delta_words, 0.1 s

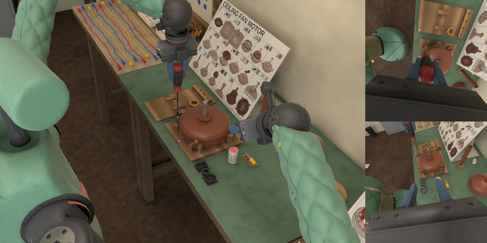R 151 718 825, -34 64 69, 90 0 44, 46. L -20 741 1094, -1 100 1, 93 0 38, 29. Camera 963, 0 65 76, 100 1 0

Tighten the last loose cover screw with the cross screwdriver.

R right 0 tipaway 0 L right 1 down 8 near 2 tipaway 0 close 29
